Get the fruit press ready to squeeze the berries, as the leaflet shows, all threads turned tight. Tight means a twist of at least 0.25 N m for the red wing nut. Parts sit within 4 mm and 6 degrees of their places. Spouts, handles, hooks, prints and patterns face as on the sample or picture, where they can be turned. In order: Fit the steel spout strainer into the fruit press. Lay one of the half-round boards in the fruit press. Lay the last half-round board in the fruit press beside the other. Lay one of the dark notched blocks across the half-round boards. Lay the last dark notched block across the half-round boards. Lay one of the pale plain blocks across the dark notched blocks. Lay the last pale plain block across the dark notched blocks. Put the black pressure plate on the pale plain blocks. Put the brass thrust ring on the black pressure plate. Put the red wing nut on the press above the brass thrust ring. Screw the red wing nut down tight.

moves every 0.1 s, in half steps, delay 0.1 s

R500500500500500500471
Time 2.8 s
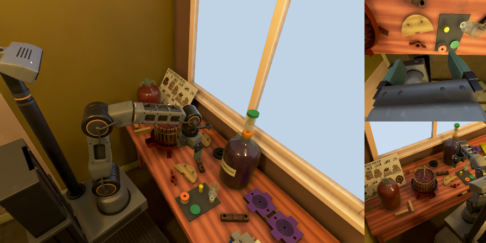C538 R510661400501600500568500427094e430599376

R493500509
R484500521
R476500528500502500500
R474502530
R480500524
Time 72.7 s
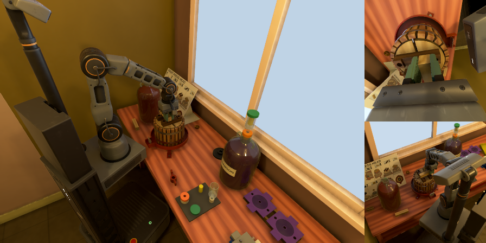C538 R484659458500600500415500447023e416569426

R500510500
R500510500
R500510500
R500510500
R500508500
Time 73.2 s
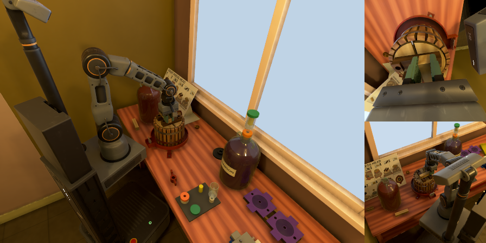C538 R484661458500600500415500447023e418569427

hold
hold
R500500500
R500500500500500500500
hold
hold
R500500500500500500511
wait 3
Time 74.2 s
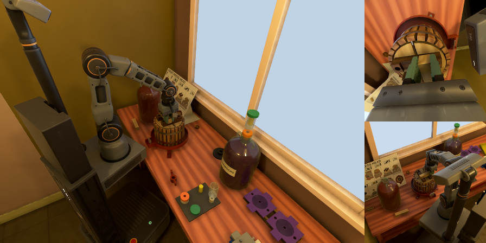C538 R484661458501600501415501447023e418569427

hold
hold
R500494500
R502482500
R498466496500500500520
R489448487500504500500
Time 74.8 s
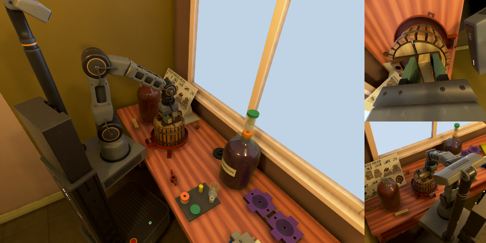C538 R484659458500600501415501447034e416569426

R465448487500506500500
R424478498500506500500
R393510521500506500500
R385528543
R392540559
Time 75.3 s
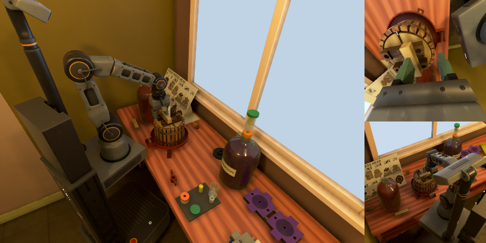C538 R466653460501600501413501452054e401571415

R401552568498502500500
R409564571
R420572575500502502500
R426578576
R428584576
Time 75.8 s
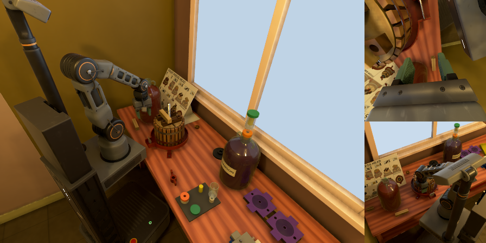C538 R443669478501600499412501453054e412569421

R430586576502502500500
R436586577502504500500
R444584577502506502500
R460582571502508502500
R476570556502508502500
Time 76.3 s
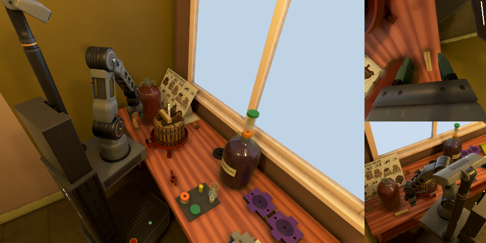C538 R426691499501600500410501456054e418574452

R489552535
R495534516
R498518504
R500508500500502500500
hold
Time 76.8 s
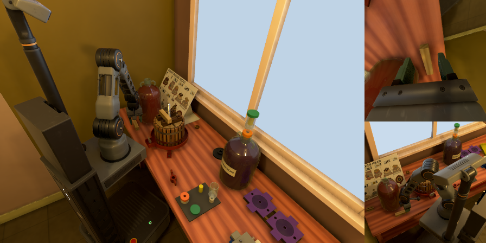C538 R424701505500600500409500458054e418578462

R500500502500500500500
hold
hold
R500508500
R500518500500498500500
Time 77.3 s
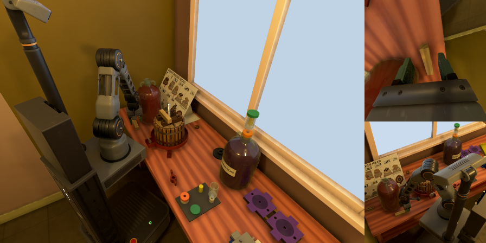C538 R424701505500600500409500459054e418579463

R502534500
R502544502500498500500
R500546502500498500500
R500540500500498500460
R500528500500500500460
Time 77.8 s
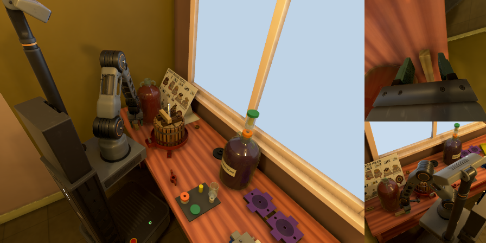C538 R424711505500600500410500457054e420585472

R500518500500500500460
R500510500
R500504500500500500460
R500500500500500500460
hold
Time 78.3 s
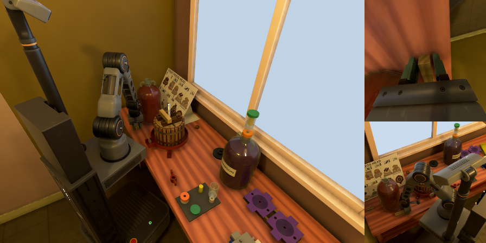C538 R424715506500600500410500457026e420587474

hold
R500486498
R502470496
R505448490500496500500
R512430479500490500500
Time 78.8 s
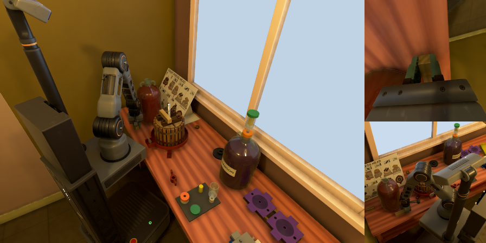C538 R424711505500600500410500457023e419583469

R525414462502484500500
R538404451502482500500
R554404454500484500500
R569408462500488500500
R578410476
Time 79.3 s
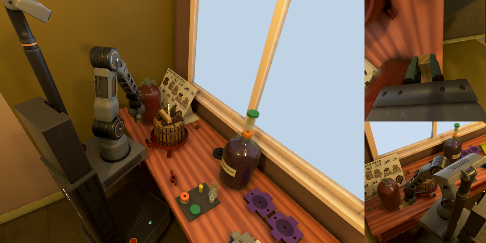C538 R434687494500600501417501445023e419571440

R583412483498496500500
R588412491
R592416495
R598422498498500500500
R604430500
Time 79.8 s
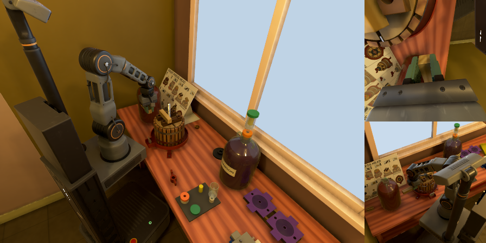C538 R457664490500600501418500443023e417569430

R612442497
R615454489500502500500
R616470471
R610482451
R595492428500502498500
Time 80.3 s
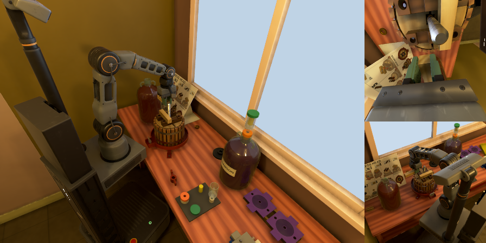C538 R483651486499600501418499443023e424570434

R573500414500504498500
R531514415500506498500
R494526430498508498500
R483532459
R491530485
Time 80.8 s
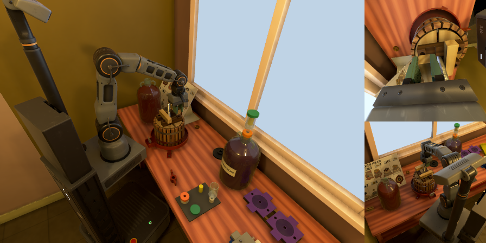C538 R495654465500600500415500447023e425570431

R498520498
hold
hold
R500500500
hold
hold
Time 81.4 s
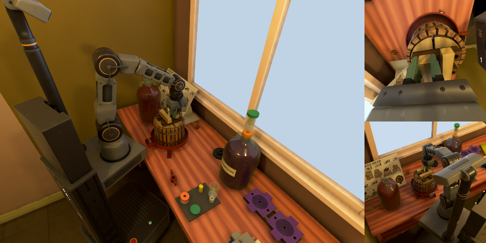C538 R494657464500600500415500447023e426570431

hold
R500502500500502500500
R500506500
R500508500
R500510500500500498500
R500510500
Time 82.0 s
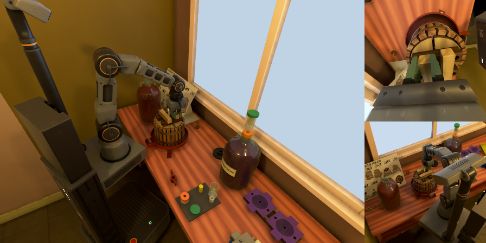C538 R494659464501600500415501448023e427570431

R500510500
R500510500
R500512500
R500508500
R500504500
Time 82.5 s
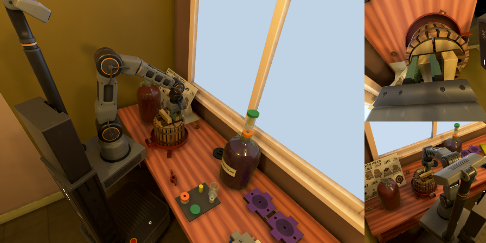C538 R494661464501600500415501448023e428571432

hold
hold
R500500500
hold
hold
hold
R500500500500500500511
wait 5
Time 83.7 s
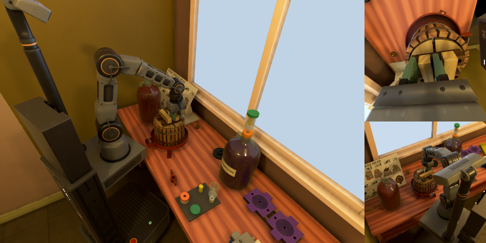C538 R494661464501600500415501448034e427571432

R500494500
R500480500
R506464498500500500534
R519450492500496500500
R545456484498488498500
R578496474496476496500
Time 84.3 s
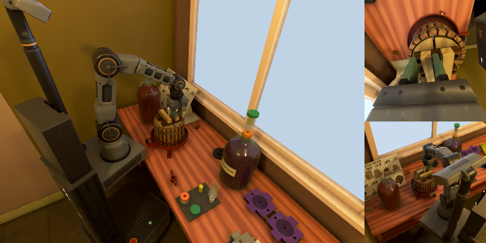C538 R496654464501600500415501447034e426570431

R602538468494468496500
R608566469494466496500
R606576473496468494500
R605580478495468492500
R603584480495466492500
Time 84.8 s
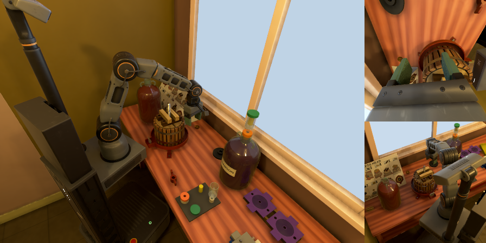C538 R523665455506600496434501425068e451579436

R601584480495466492500
R601584480495468492500
R601584482497468492500
R597582484497470492500
R587574489497476492500
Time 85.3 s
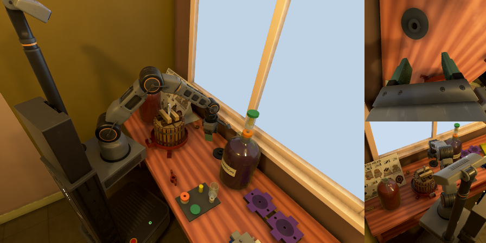C538 R547685450512599494456500410068e470594437

R568564495498482494500
R540548499500490496500
R516532501
R504516500500498498500
hold
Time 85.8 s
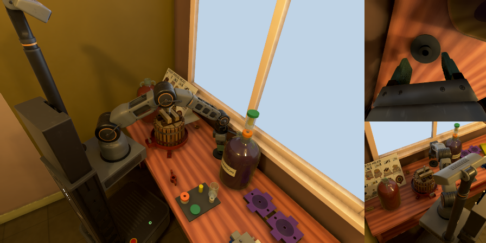C538 R562700448516599495469500405068e481610438

hold
R500500502
hold
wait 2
R502508500
R504518500
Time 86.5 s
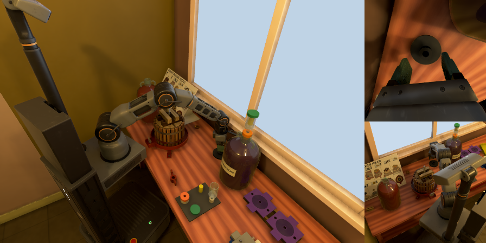C538 R562701448516598495470500405068e482610438

R506534500
R506542500
R506544500
R508538497500500498460
R506530498500500498460
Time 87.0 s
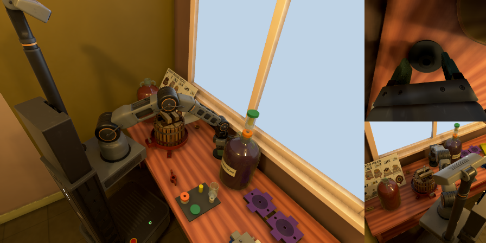C538 R564711448517598495470500405068e485617438

R502520500500500500460
R502508500
hold
R500500500500500500460
R498500500500500500460
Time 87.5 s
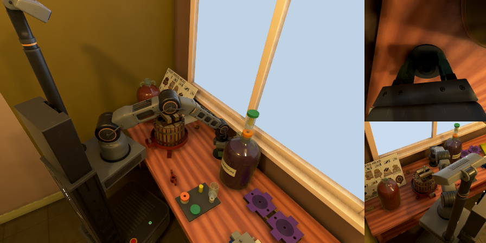C538 R565713448517598495470500405043e486619438

R498500500500500500460
R500500500500500500463
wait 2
R500486500
R496470500
R480442500500498498500
